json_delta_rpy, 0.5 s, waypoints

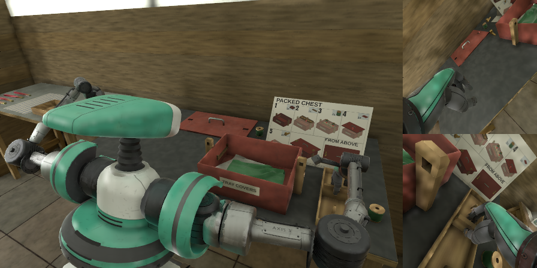R 570 -509 858, -1 0 -100, 100 7 -1, 10, tips 15 37 124, 24 62 125, 6 61 125, -10 40 64, -21 40 57. L 402 380 1052, -1 0 -100, -97 26 0, 8, tips 15 -30 124, 15 -63 126, 6 -43 74, -10 -40 66, -22 -39 59. Base. Camera -276 -453 1499, 76 46 -47, 49 -87 -6

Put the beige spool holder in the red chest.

{"right": {"position": {"x": 4.1, "y": 18.3, "z": 114.1}, "rotation": {"roll": -2.5, "pitch": -0.3, "yaw": 18.3}, "grip": 0.00, "thumb": {"thumb_x": 0.8, "thumb_y": 11.3, "thumb_z": -3.6}, "index": {"index_x": -0.9, "index_y": -6.3, "index_z": -1.9}, "middle": {"middle_x": -0.9, "middle_y": -7.0, "middle_z": -2.9}, "ring": {"ring_x": 0.0, "ring_y": 0.0, "ring_z": -4.7}, "little": {"little_x": 0.0, "little_y": 0.3, "little_z": -3.7}}, "left": {"position": {"x": -0.8, "y": 0.2, "z": 0.5}, "grip": 0.08, "thumb": {"thumb_x": 0.0, "thumb_y": -0.7, "thumb_z": 0.0}, "index": {"index_x": -0.1, "index_y": 0.1, "index_z": 0.0}, "middle": {"middle_x": -0.2, "middle_y": -0.1, "middle_z": -0.7}, "ring": {"ring_x": 0.0, "ring_y": -0.4, "ring_z": -0.5}, "little": {"little_x": 0.1, "little_y": 0.0, "little_z": 0.1}}, "base": {"forward": 0.0, "left": 0.2, "turn_left": 0.0}}
